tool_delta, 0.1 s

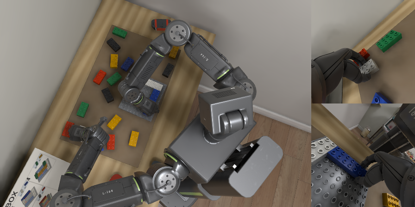R 100 1316 353, 0 100 0, 92 0 -38, 25, tips 14 19 104, 20 57 105, 9 57 104, -9 36 47, -19 35 43. L -193 1318 237, 0 100 0, 95 0 -31, 27, tips 13 -19 104, 20 -58 105, 5 -59 105, -8 -35 47, -18 -35 43. Base. Camera 1346, 9 96 27, 100 -10 0

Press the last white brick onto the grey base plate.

R500500499500500500485t500499500i500499500m500499500r500500500l500500500 L500499500500500500485t501486496i499509498m500506498r500501500l500500500 B500500500
